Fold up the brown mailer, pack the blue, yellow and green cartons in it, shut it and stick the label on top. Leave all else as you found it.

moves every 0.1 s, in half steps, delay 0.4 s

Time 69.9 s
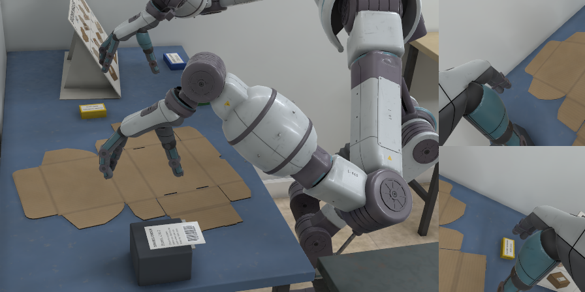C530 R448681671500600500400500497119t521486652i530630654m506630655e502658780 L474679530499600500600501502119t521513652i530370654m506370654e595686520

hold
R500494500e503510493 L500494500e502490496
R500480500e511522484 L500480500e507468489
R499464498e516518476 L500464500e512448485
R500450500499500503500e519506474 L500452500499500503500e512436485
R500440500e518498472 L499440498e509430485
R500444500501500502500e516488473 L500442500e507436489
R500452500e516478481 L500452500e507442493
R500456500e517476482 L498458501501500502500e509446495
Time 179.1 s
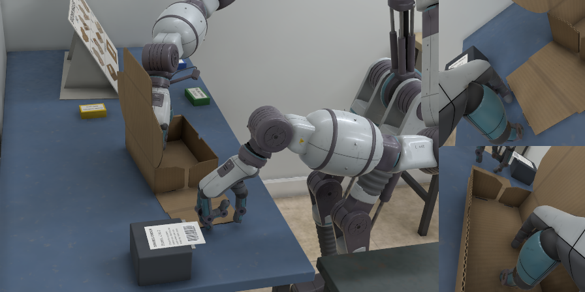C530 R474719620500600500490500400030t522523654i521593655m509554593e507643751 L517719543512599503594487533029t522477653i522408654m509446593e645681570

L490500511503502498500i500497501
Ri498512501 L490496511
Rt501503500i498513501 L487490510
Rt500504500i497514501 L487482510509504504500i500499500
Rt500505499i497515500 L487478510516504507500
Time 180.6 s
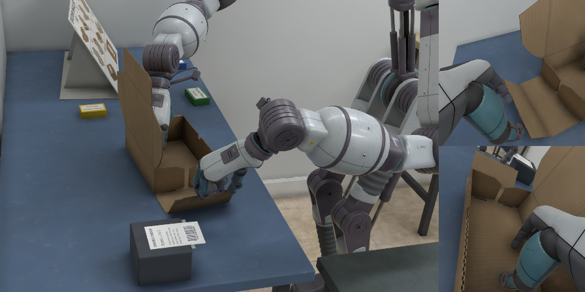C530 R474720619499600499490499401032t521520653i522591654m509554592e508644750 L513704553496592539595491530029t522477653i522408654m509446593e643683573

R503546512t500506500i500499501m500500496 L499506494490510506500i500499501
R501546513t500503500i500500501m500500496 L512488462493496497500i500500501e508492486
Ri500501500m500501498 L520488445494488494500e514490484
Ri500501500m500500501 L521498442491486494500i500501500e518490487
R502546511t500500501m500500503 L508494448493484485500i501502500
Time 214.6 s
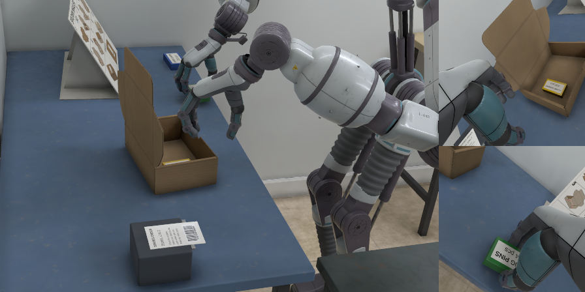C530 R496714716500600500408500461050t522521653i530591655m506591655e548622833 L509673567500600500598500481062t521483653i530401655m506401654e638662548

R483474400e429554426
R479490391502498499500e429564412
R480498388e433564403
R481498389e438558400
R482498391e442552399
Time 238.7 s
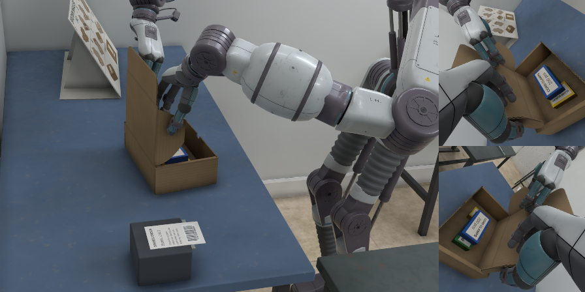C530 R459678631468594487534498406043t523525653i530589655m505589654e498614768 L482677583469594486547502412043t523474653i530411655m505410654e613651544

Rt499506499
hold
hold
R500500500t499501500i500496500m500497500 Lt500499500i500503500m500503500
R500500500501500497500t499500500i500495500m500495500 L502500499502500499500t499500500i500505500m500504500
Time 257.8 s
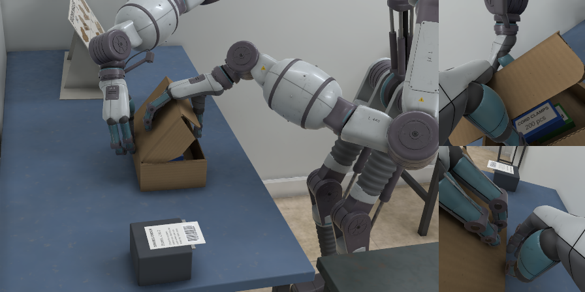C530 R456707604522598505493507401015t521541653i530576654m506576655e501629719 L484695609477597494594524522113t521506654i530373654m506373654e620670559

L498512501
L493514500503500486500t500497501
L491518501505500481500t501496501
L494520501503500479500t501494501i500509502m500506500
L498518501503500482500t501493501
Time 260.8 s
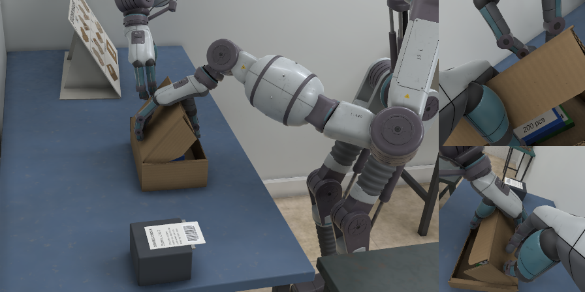C530 R467681633516599504499504400015t520540653i530575654m506576655e498618761 L480699608490599497597511523119t521518650i530371654m506370655e612669561

R509512499502498499500i501501501 Lt500496501i500494498
Lt500496501i500493498
hold
Li500499499
Li500502500
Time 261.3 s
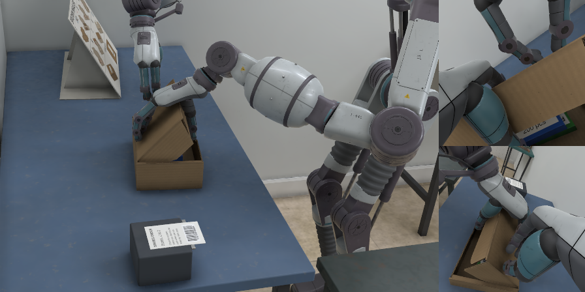C530 R469682634513599502498503400015t521540653i529575654m506576655e498619764 L479699608488599497597513522119t522513651i530374655m506370654e612669561

Ri501502501
Lt501498500
Ri501503501
hold
Lt501498501i500500501
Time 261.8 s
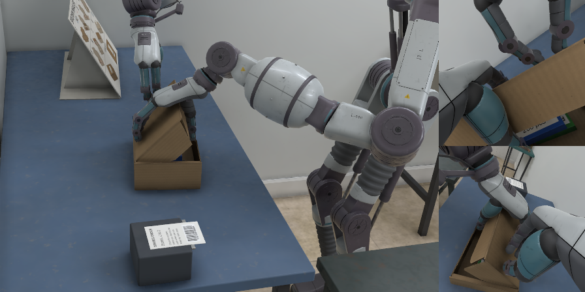C530 R470682634513599503498503400015t521540653i529575655m506576655e498619764 L479699608488599497597512522119t521511652i530370653m506370654e612669561

hold
hold
hold
Ri502503500
hold
Lt501498500
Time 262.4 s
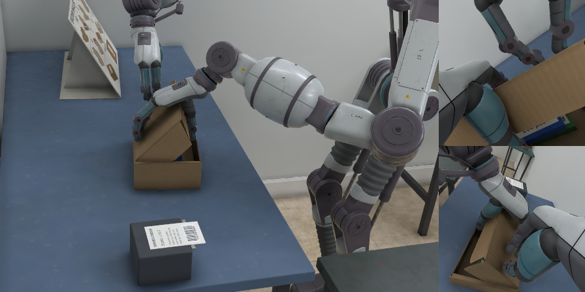C530 R470682634513599503498503400015t521540653i529575655m506576655e498619764 L479699608488599497597512522119t522510652i530370653m506370654e612669561

Ri501503501
hold
Lt500498501
hold
Lt501498501
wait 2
Lt501498500
Lm501500501
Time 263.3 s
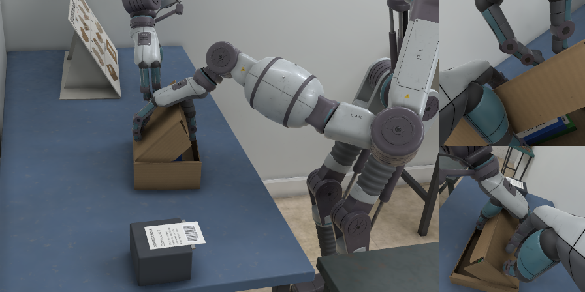C530 R470682634513599503498503400015t521540653i530576654m506576655e498619764 L479699608488599497597512522119t522510652i530370654m506370654e612669561

Ri500503502
Lt500499500
Lm500501500
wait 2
Lm499501500
hold
Ri501504501
Ri501504500 Lt501499501
Ri502504500
Lm500502499
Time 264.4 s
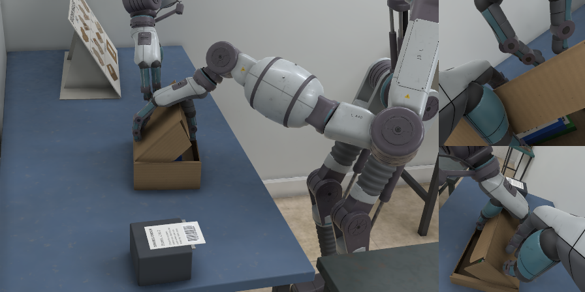C530 R470682634513599503498503400015t521540653i529575655m506576655e498619764 L479699608488599497597512522119t522510651i530370654m506369655e612669561

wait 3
Ri501503501
Lt501497501
Lm500500501
hold
Ri500503502 Lt501497500
hold
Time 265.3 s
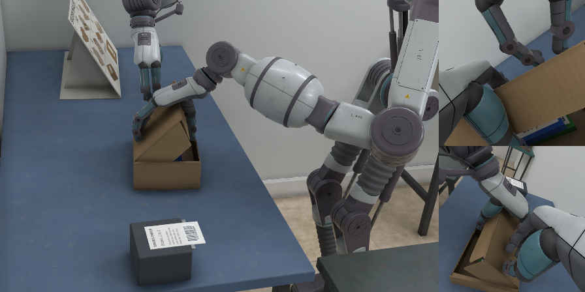C530 R470682634513599503498503400015t521540653i530576654m506576655e498619764 L479699608488599497597512522119t522511652i530370654m506370654e612669561

Ri500503501
Lt501498501
Lt501498501
hold
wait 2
Ri501504501
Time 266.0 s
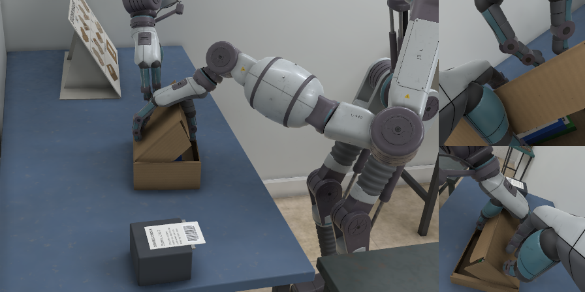C530 R470682634513599503498503400015t521540653i529576655m506576655e498619764 L479699608488599497597512522119t522510651i530370654m506369655e612669561

Lt500498501
hold
hold
Ri502503501
hold
Lt501498500m500502500
Ri501503501
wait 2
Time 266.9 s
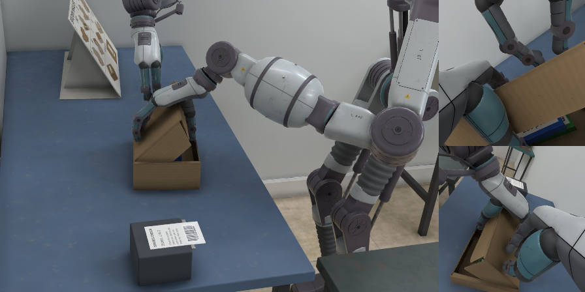C530 R470682634513599503498503400015t521540653i530576655m506576655e498619764 L479699608488599497597512522119t522510652i530370654m506369655e612669561

Lt500498501
hold
hold
Ri500503501
Lt501498500
Lm501501501
hold
Lt500498501
Lm500501500
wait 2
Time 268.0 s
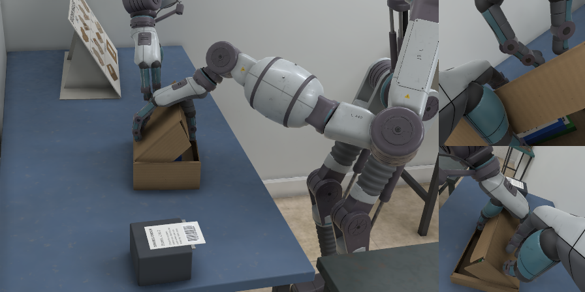C530 R470682634513599503498503400015t521540653i530576655m506576655e498619764 L479699608488599497597512522119t522509652i530370654m506370654e612669561

Lt501497500
Lt501498500
Ri501503501
Lt501498501m499501500
hold
hold
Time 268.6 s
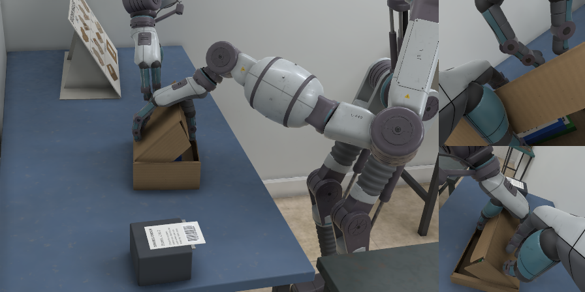C530 R470682634513599503498503400015t521540653i530576655m506576655e498619764 L479699608488599497597512522119t522510652i530370654m506369655e612669561

Lm500502500
hold
hold
hold
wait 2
Ri501503500
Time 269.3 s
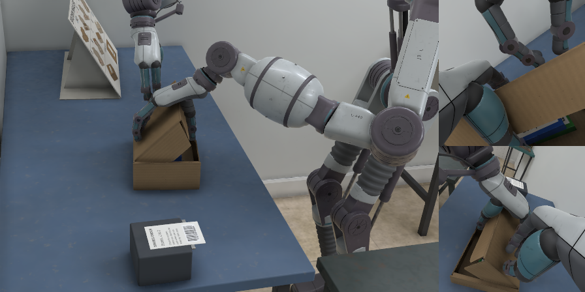C530 R470682634513599503498503400015t521540653i530576655m506576655e498619764 L479699608488599498597512522119t522510652i530370654m506370654e612669561

Lt501498500
hold
Lt500499500
Ri501502501
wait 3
Lm500501500
hold
hold
Ri501501502
hold
Ri501502501
hold
hold
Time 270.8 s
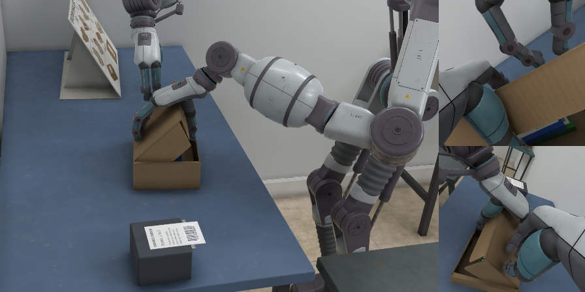C530 R470682634513599503498503400015t521540653i530576654m506576655e498619764 L479699608488599498597512522119t522510651i530370654m506370654e612669561

hold
hold
Lt501498500
hold
Ri501503500 Lm500501501
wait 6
Lm500501500
Ri500502501
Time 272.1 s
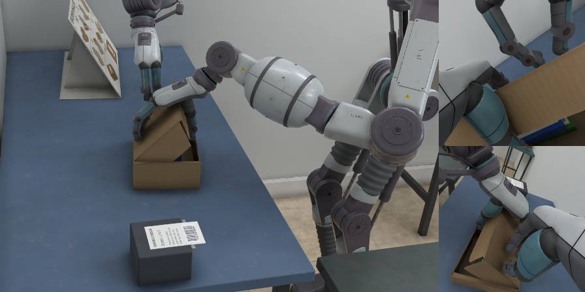C530 R470682634513599503498503400015t521540653i530576655m506576655e498619764 L479699608488599497597512522119t522510651i530370654m506370655e612669561

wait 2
Ri501502501
Lm500502499
hold
Lt501499501
Lm500501500
hold
Lm500501501
Lt502498500
Lm500501501
L496498500501498497500
L498494501501498502500
R507508500i501502500 L500492500502498503500
R510510501 L500492500500498504500m500499500
R512510500 L502492499500500504500
R513512502 L503496501499500503500t500499501
R512514500 L503496501499500503500
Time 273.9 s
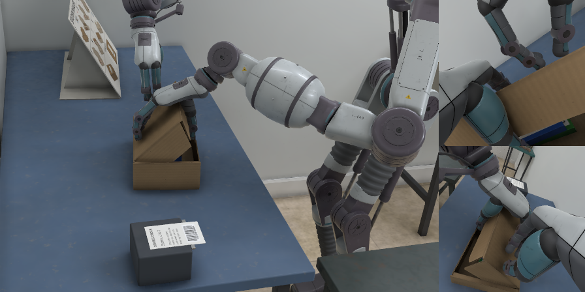C530 R470683634513599503498503400015t521540653i530576655m506576655e498619764 L479698608486599498596515523119t524510651i530370654m506371655e613670561

R513514502 L503496501t499497501
R512512500i500500501
R507508500 L500496500
hold
hold
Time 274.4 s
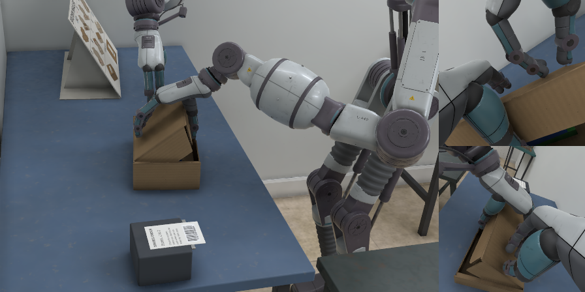C530 R472684634513599503498503400016t521540653i530576654m506576655e499620764 L480697608481598498596519523119t524512651i530370654m506370655e616670561

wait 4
Ri500500499 Lt499497501
hold
R507510500 L503496501501500502500t499497500
R513518502 L506496501
R515522502e502504503 L510496501499500503500
R515520502 L512494500
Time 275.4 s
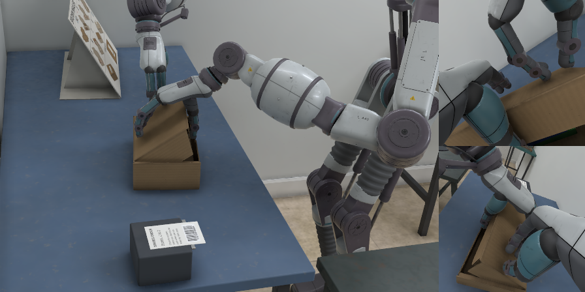C530 R473685634513599503498503400015t521540653i530576655m506576655e499621765 L480697608481598498596519523119t523512651i530370654m506370655e616670560

R513520502 L514496500
R513524502i500500501 L517498501
R513524502 L523496502
R513524502 L525492503e516494488
R513526502 L524490504t500503501e514492489
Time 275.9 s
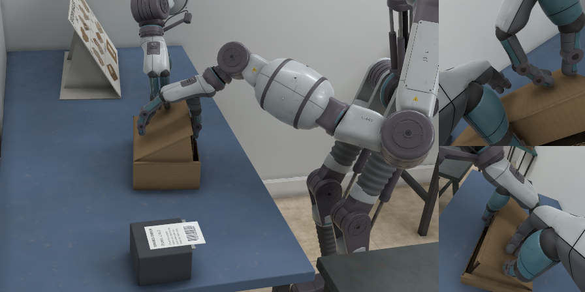C530 R476688634513599503498503400015t521540653i530576654m506576655e500621765 L482696608479598498595521523119t522511651i530370654m506370655e618670560

R510528501 L521486503t500504501e511494491
R507526500 L514480500e505494492
R508530502 L512480500t500501500e500494493
R504524500 L504478500e497494495
R503520501 L501482502e495494496
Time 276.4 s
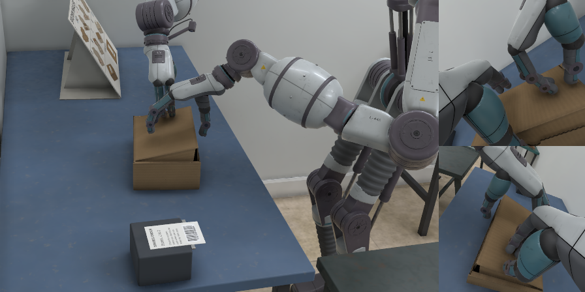C530 R479695635514599503499504400015t521540653i530575655m506576655e501625766 L488695609479598498595521523119t522510651i530370654m506370655e622669558

R500512500 L501488502
L500496500
hold
Rm500503502
hold
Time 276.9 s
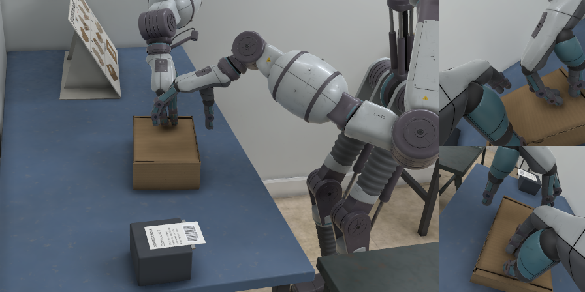C530 R481701635513599503499503400014t522540653i530575655m506574654e502627766 L490689609479598498595521523119t522513652i530370654m506370655e623668556

hold
Rm500504503
L500498500
Rm500505503
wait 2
Rm499506503
hold
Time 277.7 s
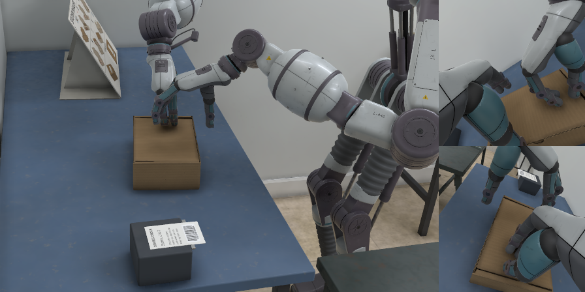C530 R481701635513599503499503400014t521540653i530575655m506574654e502627766 L491688609480598498595520523119t522513652i530370654m506370655e623668556

hold
hold
Rm500507504
hold
hold
hold
Rm500508504
hold
hold
hold
hold
Rm499509504
hold
hold
hold
hold
Rm500510504
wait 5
Rm499510504
hold
hold
Rm500511504
hold
hold
R500510500
hold
hold
hold
hold
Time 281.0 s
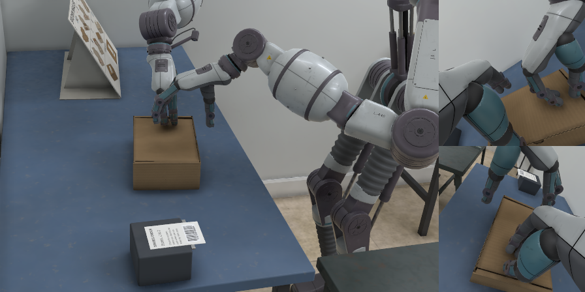C530 R481700635513599503499503400015t521540653i530575655m506576654e502627766 L491688609480598498595521523119t522513652i530370654m506370655e623668556

hold
Rm499511505
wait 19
R500482500500502500500t500502500i500497500m500503503 L508494474499498506500t500493502i500504501m500502500
R496454505499504503500t500505500i500494500m500496501 L520490448496498512500t500490502i500508501m500505500
R485432521500506507500t500505500i500493500m500489498e494460532 L532492422496500517500t500487501i500510501m500509500
R474432542499508510500t500505500i500493500m500489498e497454549 L539500408496500517500t500489500i500510500m500510500
R458456566499508510500t500505500i500494500m500492499 L541506399494498518500t499491500i500510500m500511500
R449484581500508507500t500505500i500496499 L540508400494498518500t499491500i500510500m500510500e600448460
R444498584499508506500t500505500m500497499 L537508400494498518500t500490500i500510500m500511500e594444465
R447498578499506506500t500506498i500495498m500497499 L537508400495498519500t500490500i500510500m500511500e590448475
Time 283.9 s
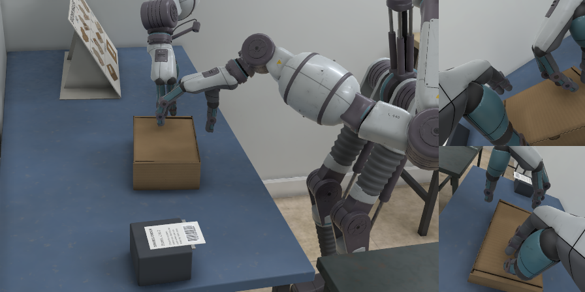C530 R479692637510599502496503400007t522544653i530570655m506573656e501623770 L494686599472596495593528523105t522503654i530379655m506375655e633664550

R459502563499506506500t501513495i500490496m501495497 L540512398494498518500t500491500i500510500m500511500e587456484
R469500545500504504500t501507497i500493498m501498499 L540510398494498518500t500492500i500511500m500510500e580464493
R484498524t500501499i500497499m500501500 L538508399494498518500t500492500i500511500m500510500e576476505
Ri499497499 L538510399493498519500t500492500i500511500m500511500e573494519
R500504500i499498499 L538510399493496519500t500491500i500506500m500511500e569514532
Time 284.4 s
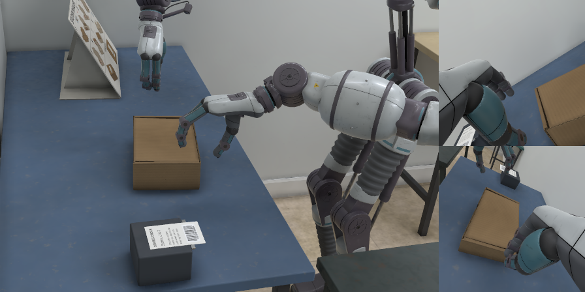C530 R466685657502600500488500401000t522550653i530566655m505564654e506616787 L504687572457590490587544523073t521488654i530396655m506393655e659649540

Ri500498499 L538512399495496519500t500490500i500506500m500506500
L536514398494498520500t500496500m500505500
L532522403493498523500t500496500m500504500
L518534430493496523500t500495499i500504499m500503499
L501546460493496523500t500498500i500501500m500501500
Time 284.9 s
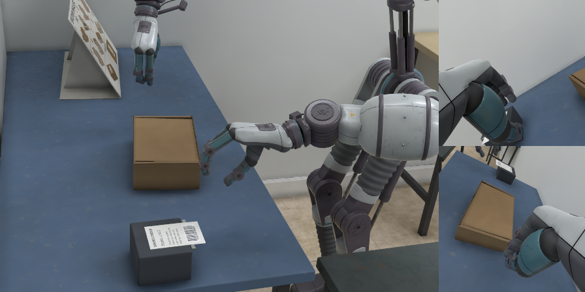C530 R461685663500600500486500401000t521550653i530564655m506563654e507616791 L514689544442580485578560521043t521475654i530412655m506410655e679644542

L491550475493498523500
L486552485493498523500t500501500
L483552492495498522500
L487538498497498514500
Ri499497499 L493516500
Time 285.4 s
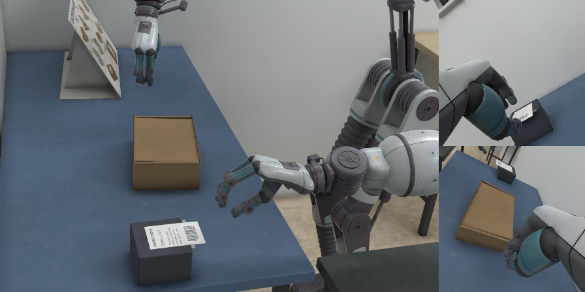C530 R462685663500600500486500401000t521550653i530565654m506563654e507616791 L520695522427566480563575518029t521467653i529418654m506416654e686667565

hold
L502500499500500500500
hold
Ri500498499
hold
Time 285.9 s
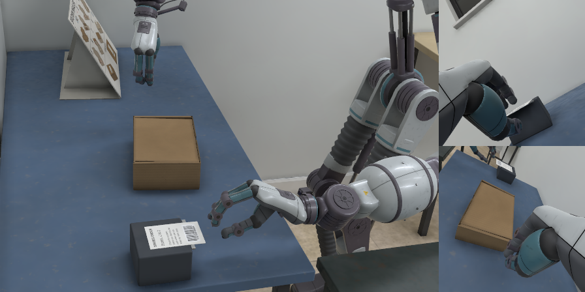C530 R461685663500600500486500401000t521550653i530565654m506563654e507616791 L517704520419553477551585515031t521468653i529417655m506416655e673687588

hold
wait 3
L475504494499500503500
L453508489499500506500
R498500501 L449508487499500506500
L459508487e449512505
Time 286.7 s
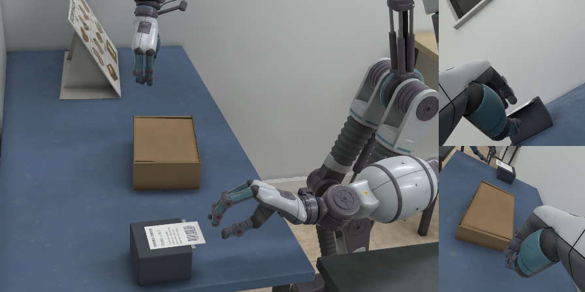C530 R461685663500600500486500401000t521550653i530565654m506563654e507616791 L517704520419553477551585515031t521468653i529417655m506416655e673687588

L477504493e469506503
Le489502502
hold
hold
L496498498t500498500i500503500m500502500
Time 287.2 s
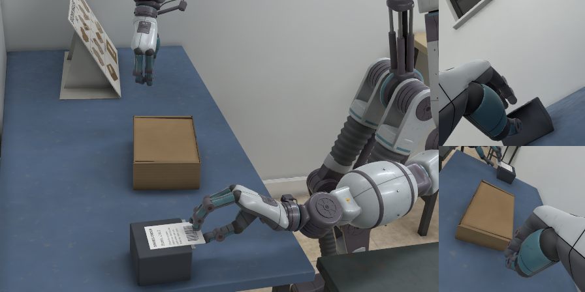C530 R461685663500600500486500401000t521550653i530565654m506563654e507615791 L506706517417550476548587514031t521468653i529417655m506416655e661690589

L493500497t500495500i500506500m500506500
L494500499t500495500i500506500
L494498499t500495500i500507500m500506500
L494496499t500495500i500507500m500506500
L494498499t500496500i500507500m500506500
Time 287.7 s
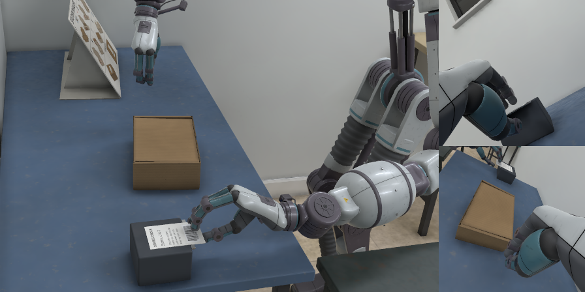C530 R461685663500600500486500401000t521550653i530565654m506563654e507615791 L506706516417550476548586514028t521467653i529418655m506417655e660690589

Ri500497499 L494500499t500495500i500507500m500506500
L494498499t500495500i500507500m500506500
Lt500495500i500506499m500506499
Lt500495500i500501499m500506499
L499502498t500494500
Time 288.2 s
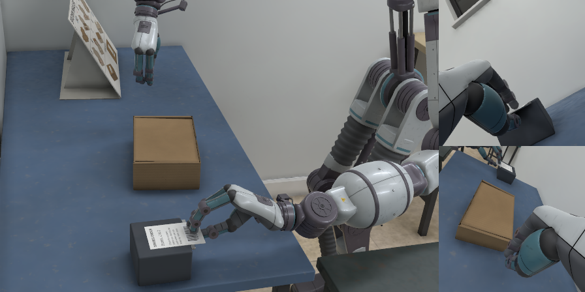C530 R461685663500600500486500401000t521550653i530565654m506563654e507615791 L504705516417550476548586514010t522459653i529429655m506427655e659690588

Lt500495498i500506498m500501499
Lt501491497i500509498m500502498
L497504499500500500500t501488495i500511496m500504497
Li500510497m500504498
hold
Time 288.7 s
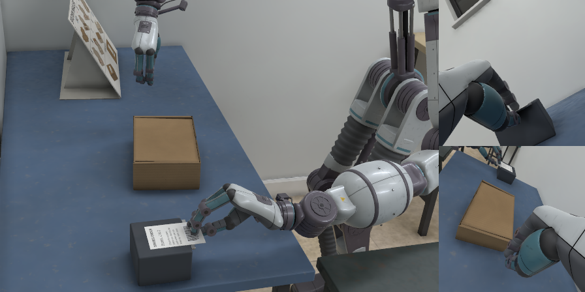C530 R462685663500600500486500401000t521550653i530565654m506563654e507615791 L504705516417550476548586514002t521455654i530432655m506433655e658690588

L501500502
L504496502
L509488504
L515480505i499509496
L523470507
